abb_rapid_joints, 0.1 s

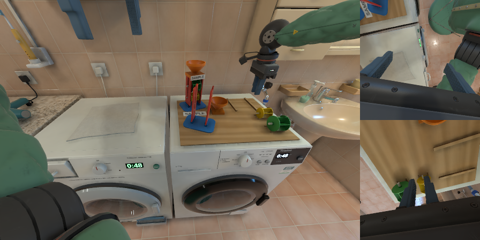R joints 130 32 -120 103 -63 80 -51, 745 -107 1011, 4 -8 -100, 93 35 1, 18. L joints 140 59 -80 130 -34 109 -5, 345 233 1240, 0 0 -100, -100 -1 0, 110. Torso joints 471. Head 21 37. Camera 140 33 1243, 74 28 -61, 36 -93 0
T_ROB_R: MoveAbsJ [130.1,31.5,-120.3,103.3,-62.9,79.7,-50.8], vmax, fine, tool0;
T_ROB_R: g_MoveTo 18.4;
T_ROB_L: MoveAbsJ [139.5,59.1,-79.7,130.3,-34.0,109.0,-5.5], vmax, fine, tool0;
T_ROB_L: g_MoveTo 109.9;
Set_torso [470.6];
Set_head [20.9,37.4];

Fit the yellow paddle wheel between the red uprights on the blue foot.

T_ROB_R: MoveAbsJ [128.2,36.0,-121.0,102.5,-64.5,78.7,-57.0], vmax, fine, tool0;
T_ROB_R: g_MoveTo 16.4;
